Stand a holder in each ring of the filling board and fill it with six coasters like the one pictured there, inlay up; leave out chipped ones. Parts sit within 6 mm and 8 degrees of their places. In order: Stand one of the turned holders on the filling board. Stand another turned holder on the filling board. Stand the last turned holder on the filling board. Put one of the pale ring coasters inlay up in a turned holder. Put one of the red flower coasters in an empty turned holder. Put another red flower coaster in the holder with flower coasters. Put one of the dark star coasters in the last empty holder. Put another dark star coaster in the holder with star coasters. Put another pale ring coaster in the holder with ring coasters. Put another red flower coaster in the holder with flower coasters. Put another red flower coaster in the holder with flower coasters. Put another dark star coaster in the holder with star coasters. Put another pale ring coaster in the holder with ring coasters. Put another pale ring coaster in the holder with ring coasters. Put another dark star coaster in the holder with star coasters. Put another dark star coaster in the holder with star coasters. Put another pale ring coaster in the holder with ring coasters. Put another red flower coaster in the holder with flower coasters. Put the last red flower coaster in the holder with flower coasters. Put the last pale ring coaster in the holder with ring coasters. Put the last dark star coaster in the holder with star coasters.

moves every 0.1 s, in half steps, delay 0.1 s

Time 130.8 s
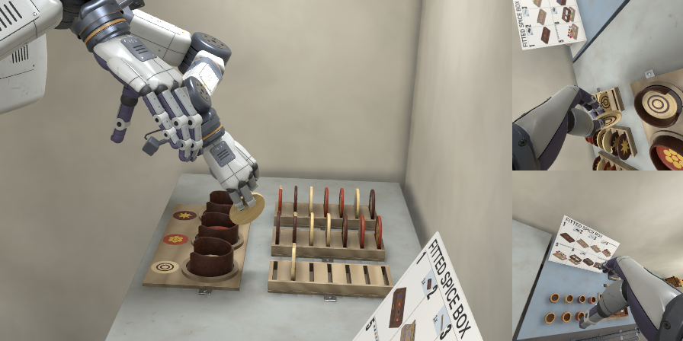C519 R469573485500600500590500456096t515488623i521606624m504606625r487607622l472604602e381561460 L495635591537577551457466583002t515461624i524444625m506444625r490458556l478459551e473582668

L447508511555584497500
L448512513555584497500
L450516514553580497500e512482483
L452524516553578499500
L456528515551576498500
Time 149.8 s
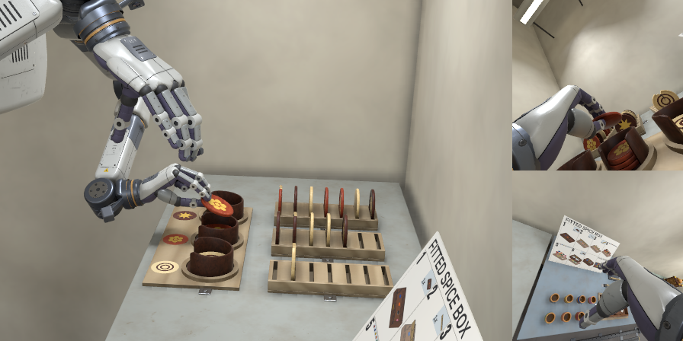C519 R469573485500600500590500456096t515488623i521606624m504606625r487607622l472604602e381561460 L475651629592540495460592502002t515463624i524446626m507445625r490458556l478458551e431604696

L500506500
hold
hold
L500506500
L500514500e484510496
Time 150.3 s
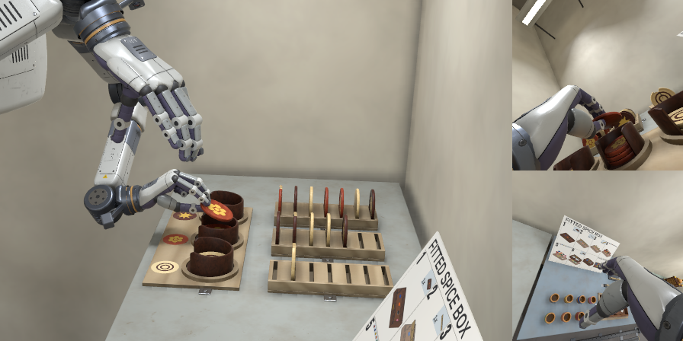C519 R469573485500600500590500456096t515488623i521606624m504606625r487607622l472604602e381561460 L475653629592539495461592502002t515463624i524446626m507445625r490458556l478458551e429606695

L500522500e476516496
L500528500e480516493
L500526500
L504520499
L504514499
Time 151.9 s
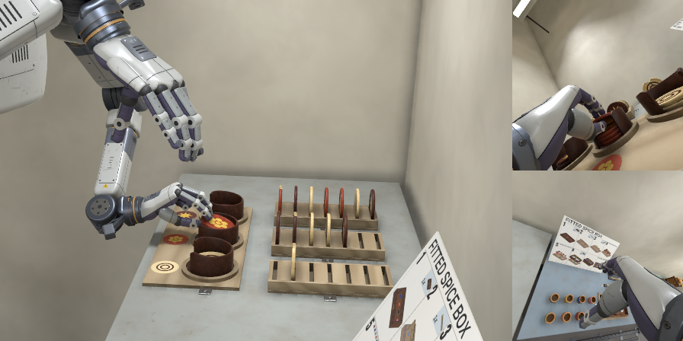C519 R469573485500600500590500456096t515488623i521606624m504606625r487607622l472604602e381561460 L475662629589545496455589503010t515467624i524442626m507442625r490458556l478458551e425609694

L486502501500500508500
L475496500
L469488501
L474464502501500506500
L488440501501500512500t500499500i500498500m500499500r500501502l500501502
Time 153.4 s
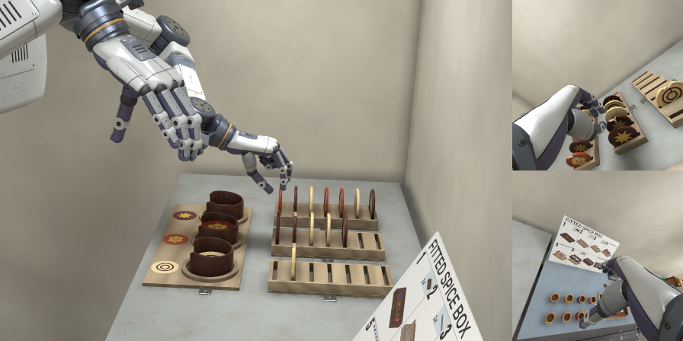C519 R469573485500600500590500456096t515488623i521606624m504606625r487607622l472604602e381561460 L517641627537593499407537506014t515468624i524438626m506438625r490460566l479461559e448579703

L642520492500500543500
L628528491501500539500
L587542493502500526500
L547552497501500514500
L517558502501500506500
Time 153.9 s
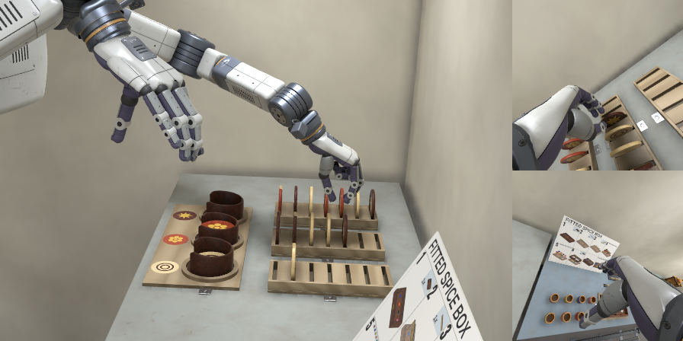C519 R469573485500600500590500456096t515488623i521606624m504606625r487607622l472604602e381561460 L549646624503600499400503506014t515468624i524438626m506438625r490460566l479461560e464583684

L505552503
L499540502
L498526500
L500514498
hold
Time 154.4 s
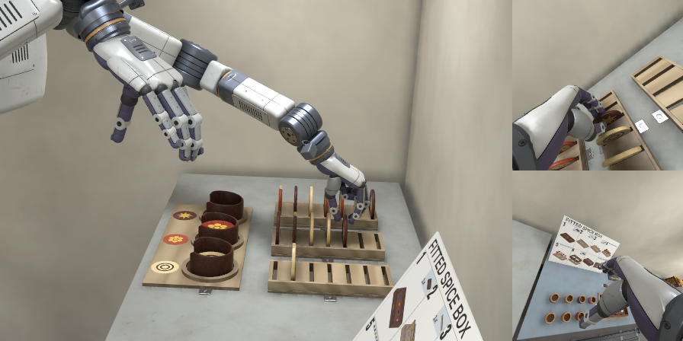C519 R469573485500600500590500456096t515488623i521606624m504606625r487607622l472604602e381561460 L551657625500600500400500506014t515468624i524438626m506438625r490460566l479461560e465588679

hold
L500500502
hold
Lt500495500i500507499m500505500
hold
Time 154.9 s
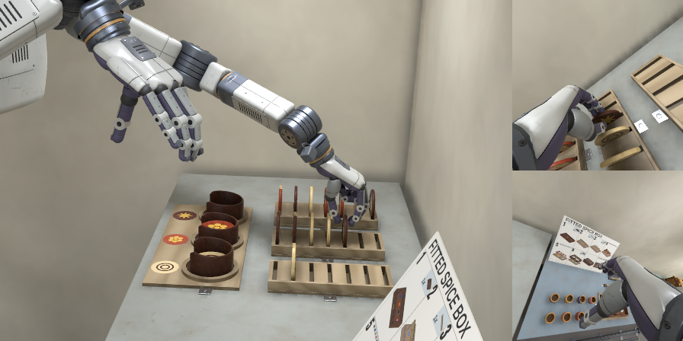C519 R469573485500600500590500456096t515488623i521606624m504606625r487607622l472604602e381561460 L551658625500600500400500506014t515468624i524439626m506438625r490460566l479461560e465588678

Li500506500m500505500
Lt500496500i500505500m500505500
Lt500501500i499500500m500505500
Lm500506500
Lt500493498i499504499m500501499
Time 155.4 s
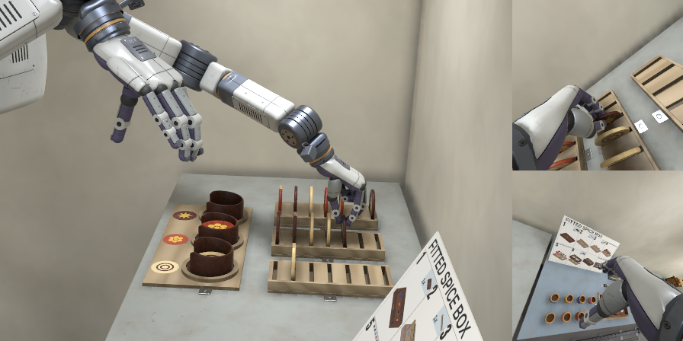C519 R469573485500600500590500456096t515488623i521606624m504606625r487607622l472604602e381561460 L551658624500600500400500506005t515465625i524445626m506445626r490460566l479461560e465588678

Lt501486496i499507498m500503497r500500497l500500498
Lt502482494i499509497m500505496l501500497
Lt501485495r500500497
L500492500r500500497l501499497e505490503
L500480500m499506497r500500497
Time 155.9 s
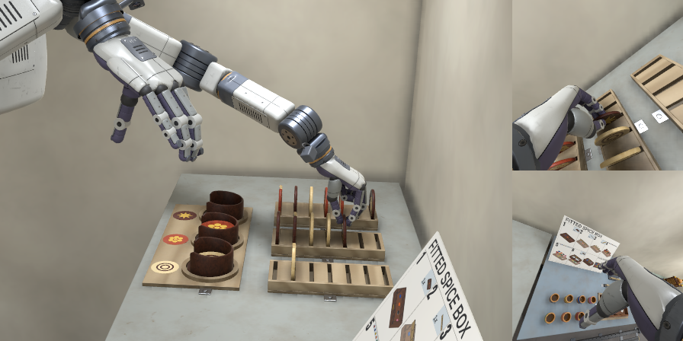C519 R469573485500600500590500456096t515488623i521606624m504606625r487607622l472604602e381561460 L551658625500600500400500506002t515463624i525446626m507445625r490460563l479461557e465588678

L500450500r500500497l500500498
L498418499r500500497l500500498
L491398504506508501500
L478404510515522501500t502485495r500499497l500499498
L455434517527542500500
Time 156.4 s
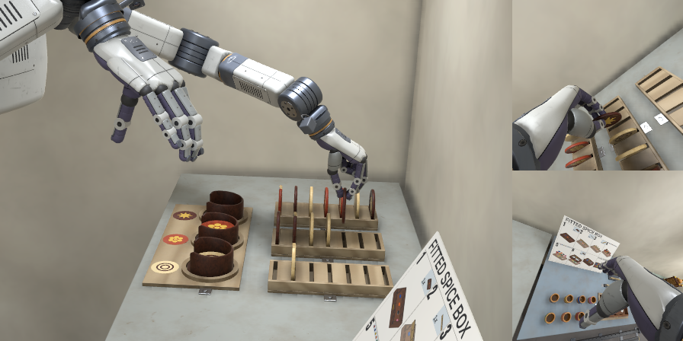C519 R469573485500600500590500456096t515488623i521606624m504606625r487607622l472604602e381561460 L550641625501600503400500510002t515463624i524446626m506445625r491460559l479460553e466582683

L432468527541562498500
L418494535550576496500r499499499l500499499
L411504538555582497500
L407508539555586497500
L407508539555586499500i497508497r500498499l500499499
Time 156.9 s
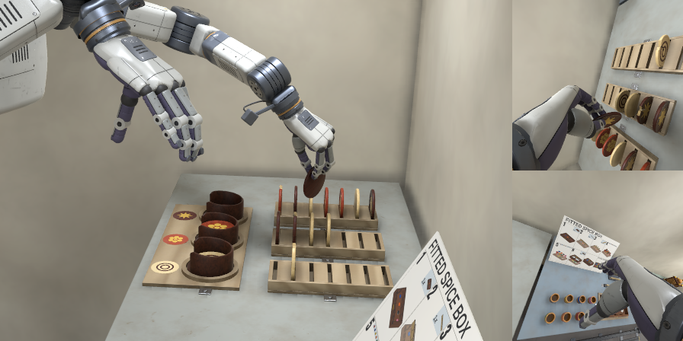C519 R469573485500600500590500456096t515488623i521606624m504606625r487607622l472604602e381561460 L532634634517591538424488563002t515463624i525446626m506445625r490459557l478459552e460571697

L407508541555584497500
L406508544557584496500
L406508546557584496500
L407508548555584499500
L409512547555582499500
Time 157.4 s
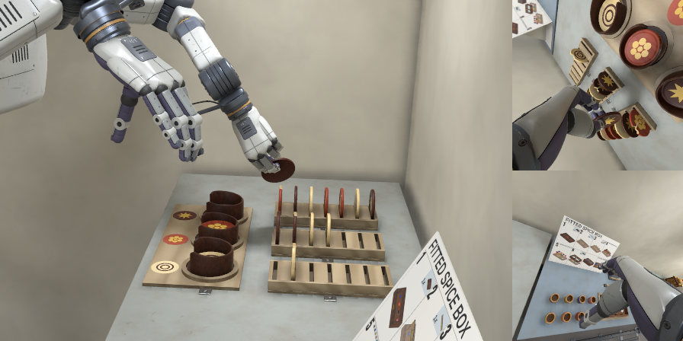C519 R469573485500600500590500456096t515488623i521606624m504606625r487607622l472604602e381561460 L509635646556566551483449584002t515463624i523446626m506445625r490457556l478458551e449560709

L412518546553580497500
L418526545553580497500
L421530546551578498500
L425532545549574496500
L427534545549572496500
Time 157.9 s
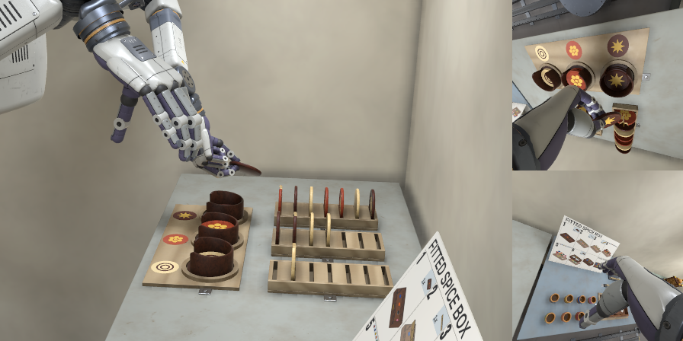C519 R469573485500600500590500456096t515488623i521606624m504606625r487607622l472604602e381561460 L486641658588543520533414540002t515463624i523446626m506445625r490457556l478458551e438547716

L441540537545564497500
L459548527537552499500
L477548516525538500500
L491542506515524501500
L499528502508512500500
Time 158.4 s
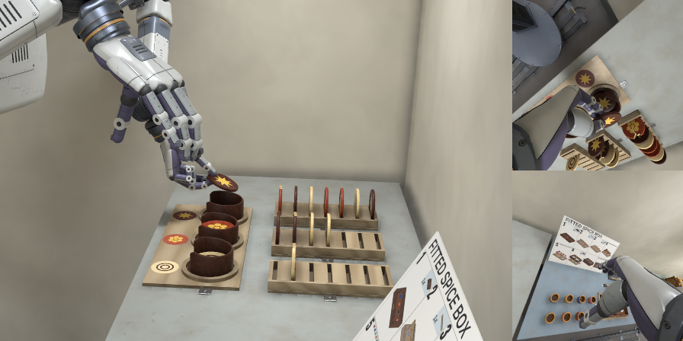C519 R469573485500600500590500456096t515488623i521606624m504606625r487607622l472604602e381561460 L476651663592539494540408500002t515463624i523446626m506445625r490457556l478458551e438548716

hold
hold
hold
L502508500
L502516500500498498500
L502528500497498497500
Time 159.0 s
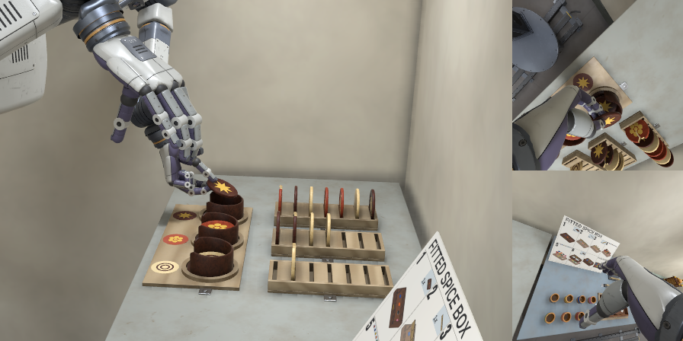C519 R469573485500600500590500456096t515488623i521606624m504606625r487607622l472604602e381561460 L476654663592539492539408496002t515463624i523446626m506445625r490457556l478458551e439551716

L502534500
L502532501500500498500
L504526499
L504518499
L504510499
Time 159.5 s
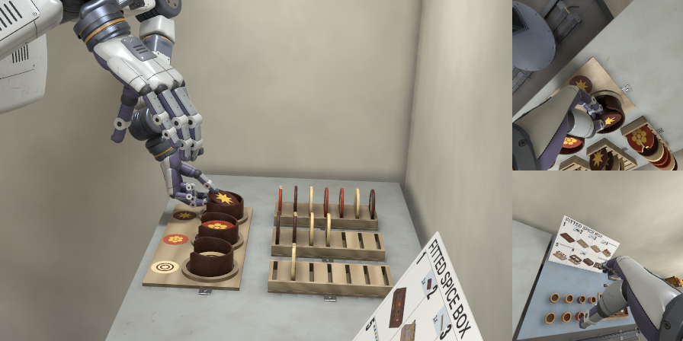C519 R469573485500600500590500456096t515488623i521606624m504606625r487607622l472604602e381561460 L477661663592537492537407497002t515463624i523446626m506445625r490457556l478458551e441558714

hold
Lt503486495i498510496
L500500500
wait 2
L500500500500500502500t501493498i499505499m500503499
L500502500499500506500t499500500i500500501m500501500
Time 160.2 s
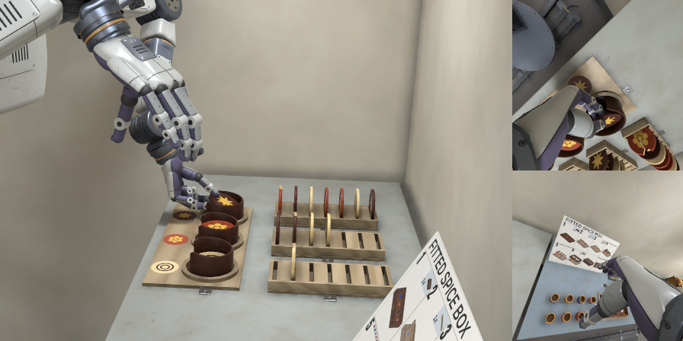C519 R469573485500600500590500456096t515488623i521606624m504606625r487607622l472604602e381561460 L477662663592538492538407497002t515463624i523446626m506445625r490457556l478458551e441559714

L500502500501500512500t500502500i500498500m500498500
L502502501502500516500t500504500i500494500m500496500
L502504500502500518500t500505499i500491499m500493499r500501502l500501501
L502504500500500518500t500504500i500494499m500495500r500503504l501502505
L496502499500500516500t500501500r500501505l500501503
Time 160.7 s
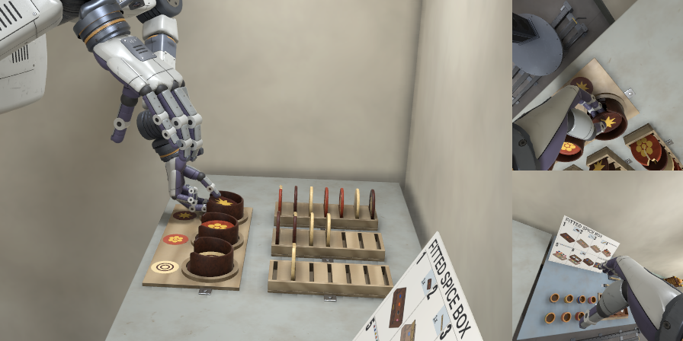C519 R469573485500600500590500456096t515488623i521606624m504606625r487607622l472604602e381561460 L477664663587549493549413496013t515468624i523439626m506440625r490458557l478458551e441557714

L490500500501500514500m500498501r500501503l501502505
L478500501i500501500m500498500r500500502l500500503
L472492503m500499500r500500502
L468474504496494501500m500501500r500500502l500500502
L475452500492484502500m500501500r500500502
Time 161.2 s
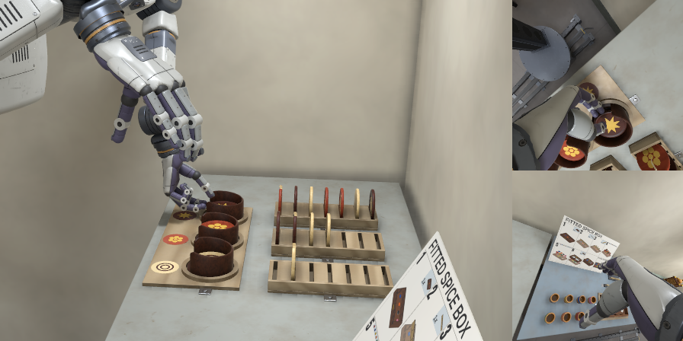C519 R469573485500600500590500456096t515488623i521606624m504606625r487607622l472604602e381561460 L473663663583556493556417496015t515468624i523438625m506437625r490459562l478460557e441555715

L492434494482466502500r500500502
L513426485471446501500r500500502l501500501
L541436473461428501500r500500502
L563452462457418502500l500501501
L579462454453412503500r500501501l500501501
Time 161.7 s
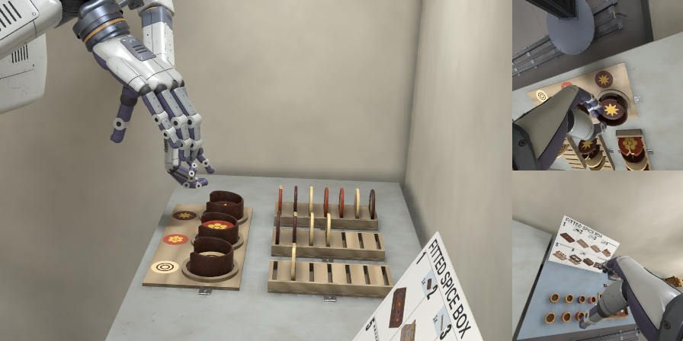C519 R469573485500600500590500456096t515488623i521606624m504606625r487607622l472604602e381561460 L475647660580558516549422539014t515468624i523439625m506438625r490459565l479460559e437544717

L585468450451412504500
L591472451451410504500
L593480450451408504500
L597488449451408502500
L599494451451408502500e546544468
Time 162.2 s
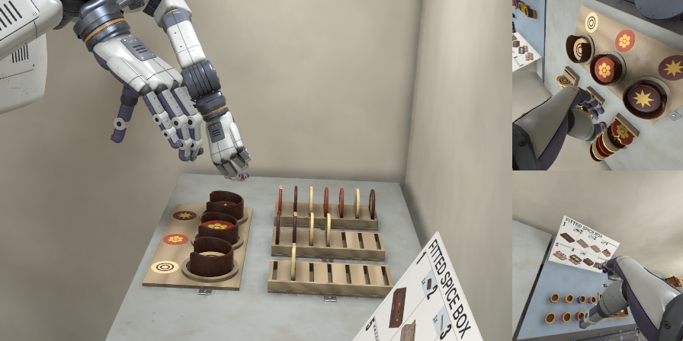C519 R469573485500600500590500456096t515488623i521606624m504606625r487607622l472604602e381561460 L497641649551575543496452588014t515468624i523439625m506438625r490460566l479461560e442552714

L599496451453410501500
L598496453453410501500
L590504457453412503500
L589508460455416503500
L587512460457418502500
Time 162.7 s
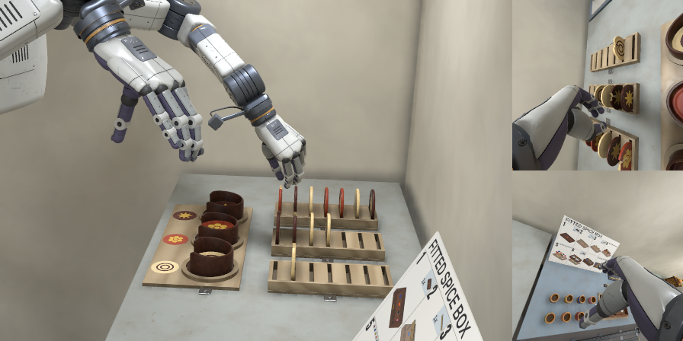C519 R469573485500600500590500456096t515488623i521606624m504606625r487607622l472604602e381561460 L521641636515593533429487569014t515468624i523439625m506438625r490460566l479461560e454564705

L586516463457418502500
L578520466461424501500
L569526471465432500500
L545538481475454500500e518536456
L522548490488476501500
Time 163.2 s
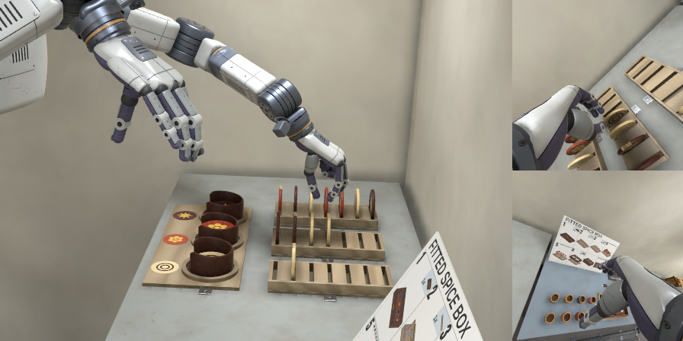C519 R469573485500600500590500456096t515488623i521606624m504606625r487607622l472604602e381561460 L541646626500600503401500513014t515468624i523439625m506438625r490460566l479461560e463577690

L508550498496490499500
L500548500
L499536502
L500524500
L500512500
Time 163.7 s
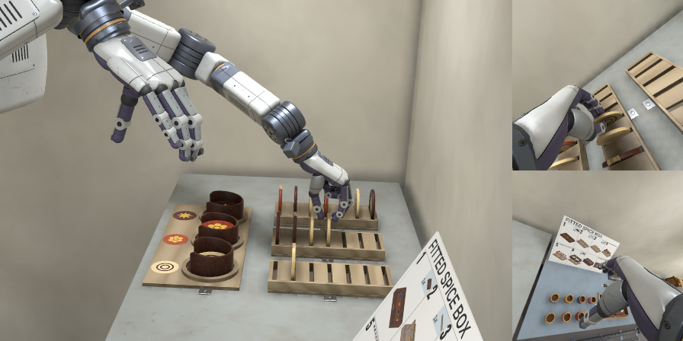C519 R469573485500600500590500456096t515488623i521606624m504606625r487607622l472604602e380561460 L542657625500600500400500506014t515468624i523439625m506438625r490460566l479461560e463583685

hold
hold
Lt500495500i500505500m500505500
hold
Lt500495500i500505500m500505500
Lt500495500i500505500m500505500
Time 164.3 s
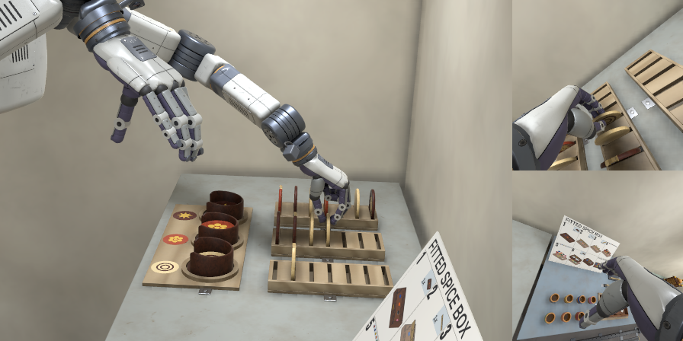C519 R469573485500600500590500456096t515488623i521606624m504606625r487607622l472604602e380561460 L542658625500600500400500506006t515464624i523443625m506442625r490460566l479461560e463584685

Lt500500499i500505500m500505500
Lt500497499i500502499m500501499
Lt501490497i499503498m500503498r500500498l500499498
Lt502484495i499504498m500504497r500500497l501500497
L500498500t502484495i499506498m500506497r500500497l501500497
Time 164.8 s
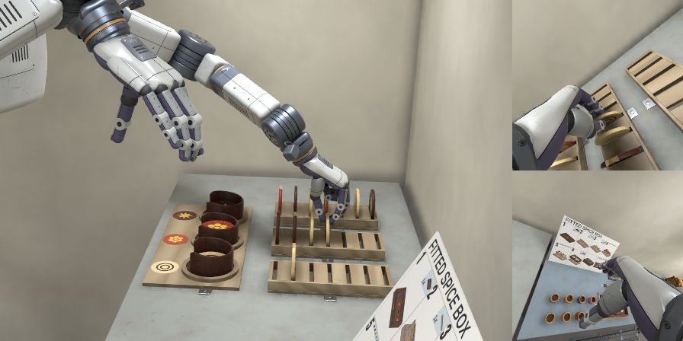C519 R469573485500600500590500456096t515488623i521606624m504606625r487607622l472604602e380561460 L542658625500600500400500506003t515463624i524445625m506444625r490460565l478461559e463584685

L500486500i499507498m499507497r500500497l501499497
L500468500t501486495i498508497r500500497l501500497
L500434500r500500497l500500498
L498408499502502501500r500500497l500500498
L486402493510514500500
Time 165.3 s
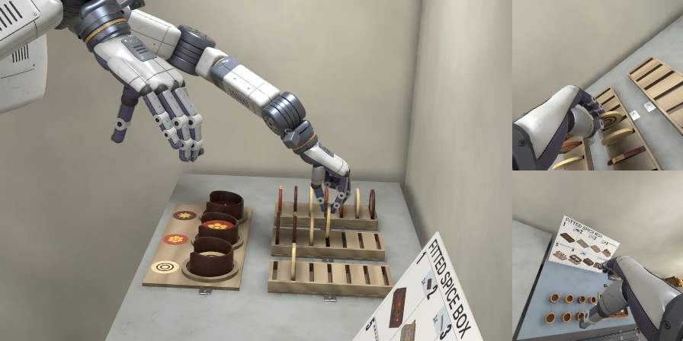C519 R469573485500600500590500456096t515488623i521606624m504606625r487607622l472604602e380561460 L542648625500600500400500506002t515462624i523445625m506444625r490460560l479461555e463581687

L470418485520530499500r500499498l500499498
L448450474535552500500e507468511
L429482464547570499500e509476502
L418502458553582497500r499499499l500499499
L416506459555584497500
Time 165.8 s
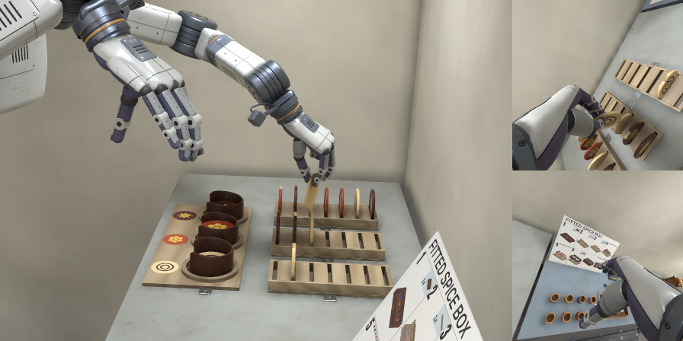C519 R469573485500600500590500456096t515488623i521606624m504606625r487607622l472604602e381561460 L530634620508596527411494545002t515462624i523445625m506444626r490459558l479460552e465573690

L414508459555584499500
L412506460555584499500m500507496r500499499l500499499
L410508462555584499500
L411508464555584499500
L411508466555584499500e522500466
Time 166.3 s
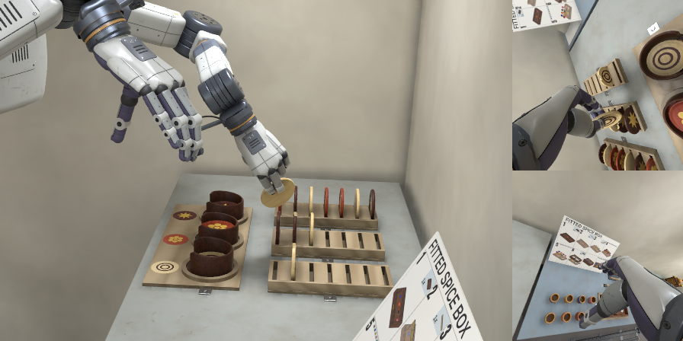C519 R469573485500600500590500456096t515488623i521606624m504606625r487607622l472604602e381561460 L507635610546572553469457585002t515462624i523445625m506444625r490458556l478458551e468573685

L414508470555582497500
L417514471555582497500
L419522472553580499500
L423526473551576498500
L428530476549574498500
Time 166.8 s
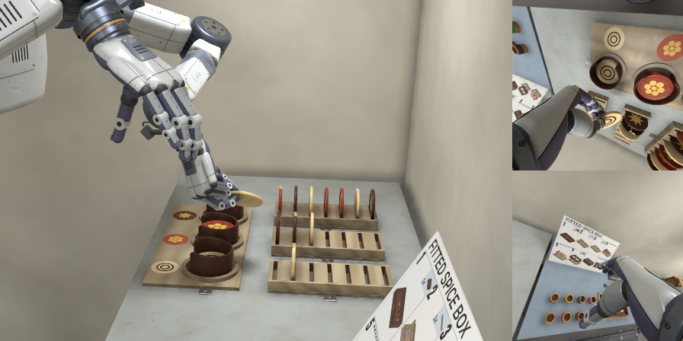C519 R469573485500600500590500456096t515488623i521606624m504606625r487607622l472604602e381561460 L489638603578549537519424562002t515462624i523445625m507444625r490458556l478458551e473575676

L431534478549572498500
L438536480547570499500e516514438
L453544485539560499500
L471548493531546499500
L485546498520528499500
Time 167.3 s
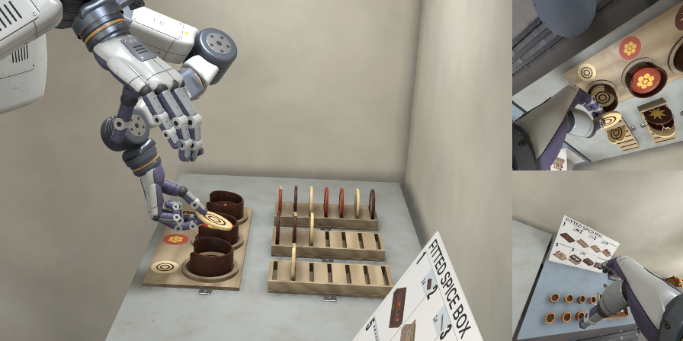C519 R469573485500600500590500456096t515488623i521606624m504606625r487607622l472604602e381561460 L474647596592539502539408509002t515462624i523445625m507444625r490458556l478458551e476580662

L494534501511516502500
L498520500
hold
L500502500500500500500
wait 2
L500506500
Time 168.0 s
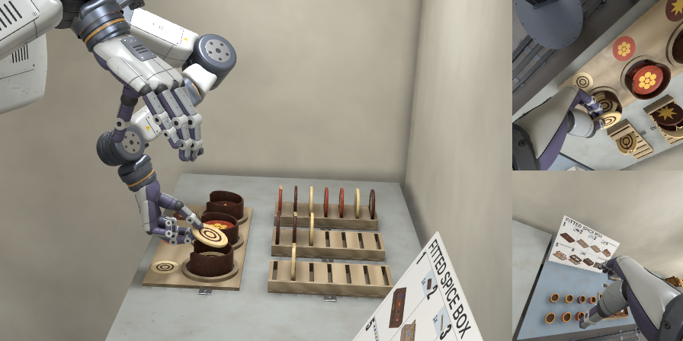C519 R469573485500600500590500456096t515488623i521606624m504606625r487607622l472604602e381561460 L473653596592539495539408498002t515462624i523445625m507444625r490458556l478458551e476582659

L500516500
L500526502498500500500
L502532501
L502532501498498500500
L504526499
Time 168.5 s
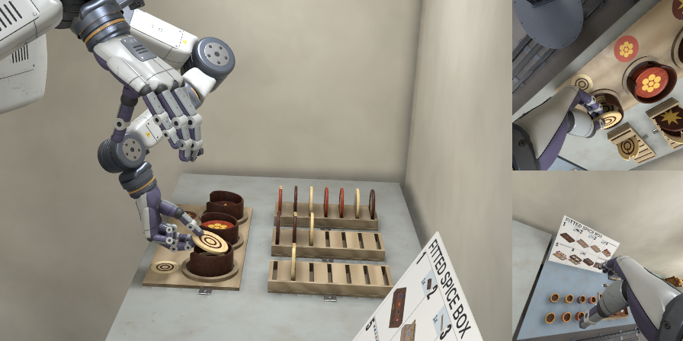C519 R469573485500600500590500456096t515488623i521606624m504606625r487607622l472604602e381561460 L473658596592539495539408499002t515462624i523445625m507444625r490458556l478458551e475584659

L504518499
L504510499
hold
hold
hold
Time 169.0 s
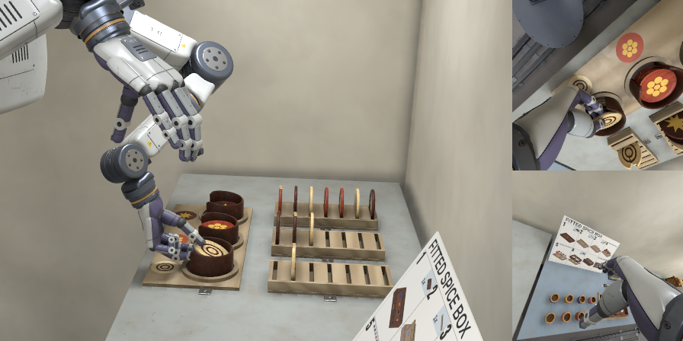C519 R469573485500600500590500456096t515488623i521606624m504606625r487607622l472604602e381561460 L474662596592539495539408500002t515462624i523445625m507444625r490458556l478458551e474586658

L500500500500500502500t501493498i499504499m500503499
L500502500499500506500t499500500i500501500m500501500
L500502500500500510500t500502500i500498500m500498500
L500504500501500514500t500504500i500496500m500496500
L502504500502500516500t500505499i500494499m500494499r500501502l500501501
L502504500500500516500t500504500r500503503l501502505
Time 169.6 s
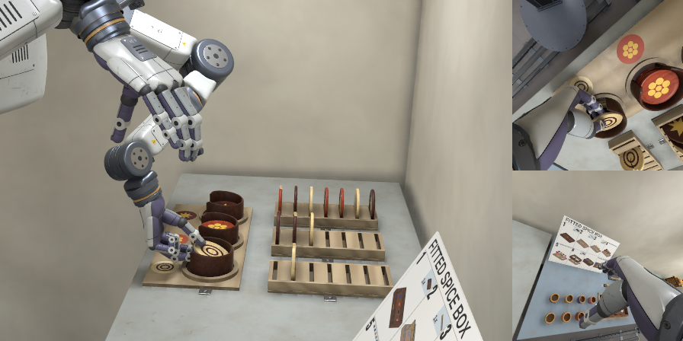C519 R469573485500600500590500456096t515488623i521606624m504606625r487607622l472604602e381561460 L473663596589545496545411499007t515464624i523443626m507442625r490458556l478458551e475585659

L496502501499500515500m500498500r500501506l500501503
L488502501501500512500l501501505
L478500501500500508500r500501503l501501504
L471492501r500500502
L469474501498494500500r500500502l500501502
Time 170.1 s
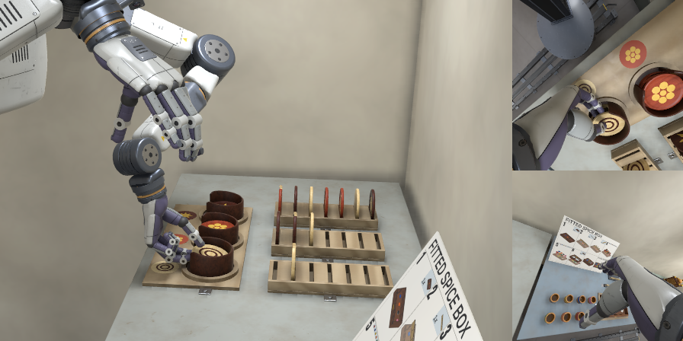C519 R469573485500600500590500456096t515488623i521606624m504606625r487607622l472604602e381561460 L471664596583555496555417499015t515468624i523438625m507438625r490460563l479460557e475583661

L473454500494486501500r500500502
L490436500482468502500r500500502l500500501e502480518
L511428503471448501500
L538436511463430501500
L558450519457418502500
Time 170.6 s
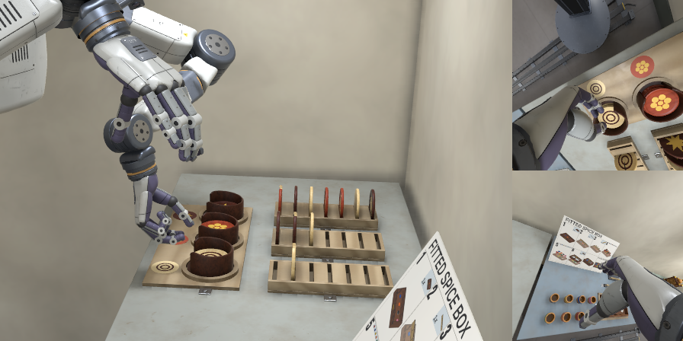C519 R469573485500600500590500456096t515488623i521606624m504606625r487607622l472604602e380561460 L467652597582557507554419521015t515468624i523438625m507438625r490460565l479461559e475580665

L574460525453412503500
L581466528453410503500
L584472531453410501500
L586480532453410501500
L589488534451410502500e475480549
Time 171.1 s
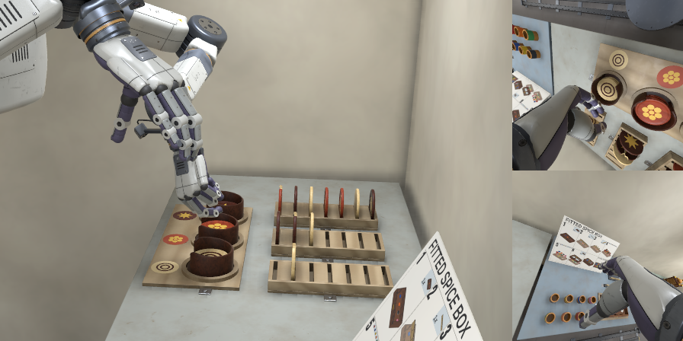C519 R469573485500600500590500456096t515488623i521606624m504606625r487607622l472604602e380561460 L485641604561569539515441580015t515468624i523438625m507438625r490460566l479461559e469575682

L593494537451410502500
L594496539451410502500
L590500540453412503500
L588504538455414503500
L586508539455414501500
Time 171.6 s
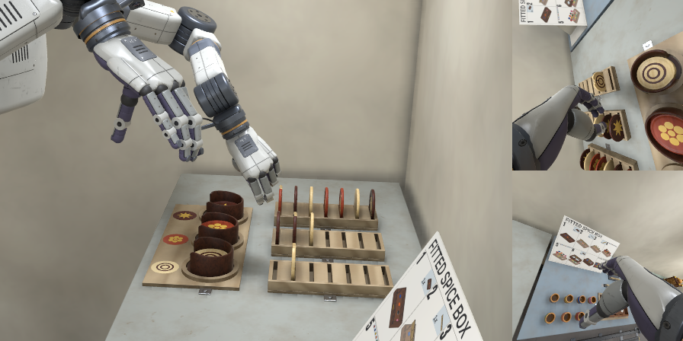C519 R469573485500600500590500456096t515488623i521606624m504606625r487607622l472604602e381561460 L507640614524588540447478582015t515468624i523438625m507438625r490460566l479461559e463572692

L581510538457416500500
L580514540457420502500e496508501
L575518537459424502500e499510496
L565524531465434500500
L542536521477456499500
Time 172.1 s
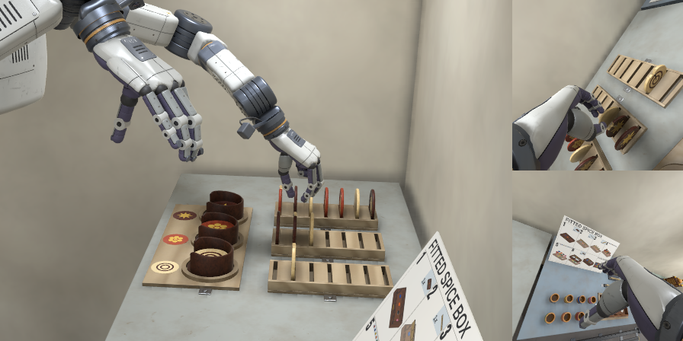C519 R469573485500600500590500456096t515488623i521606624m504606625r487607622l472604602e381561460 L527644623501599511404498528015t515468624i523438625m507438625r490460566l479461559e461574694

L521546511487476499500
L507550502
L502544501500498500500
L500534500
L500522500
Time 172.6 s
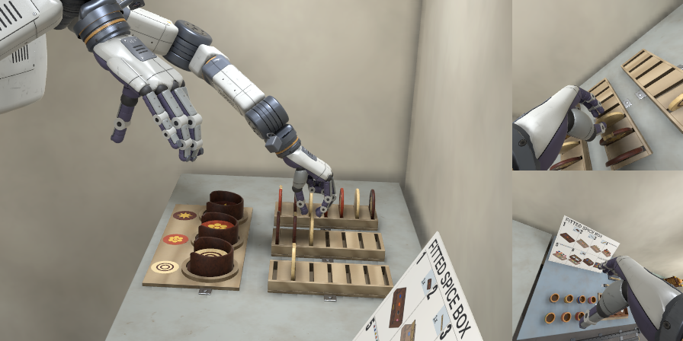C519 R469573485500600500590500456096t515488623i521606624m504606625r487607622l472604602e381561460 L533655626500600500400500506015t515468624i523438625m507438625r490460566l479461559e461580691

hold
hold
L500500500
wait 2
Lt500495500i500503501m500505500
hold
